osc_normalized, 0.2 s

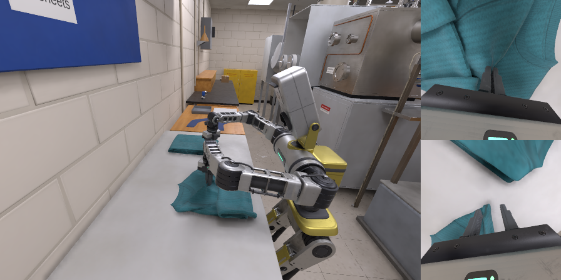R 444 -356 958, 10 -10 -99, -72 -69 0, 41. L 426 -57 900, 0 0 -100, 91 -42 0, 3. Base. Camera 390 752 1501, 4 -91 -41, -100 -6 4

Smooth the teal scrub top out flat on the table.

[0.000, 0.000, 0.000, 0.000, 0.000, 0.000, 0.26, 0.030, 0.042, 0.102, 0.000, 0.003, 0.060, 1.00, 0.000, 0.000, 0.000]
